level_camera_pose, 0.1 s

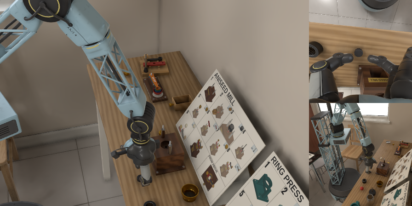R -36 1122 964, -2 100 5, -32 -6 95, 37, tips 0 -31 158, 30 125 157, 0 29 160, -30 121 160. Camera 1156, 1 64 77, 100 -1 0
R491780491498600505468494595037t500500500i500500500m500500500r500500500

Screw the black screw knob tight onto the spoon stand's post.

R491781491498600505468494595037m500500499r500504496
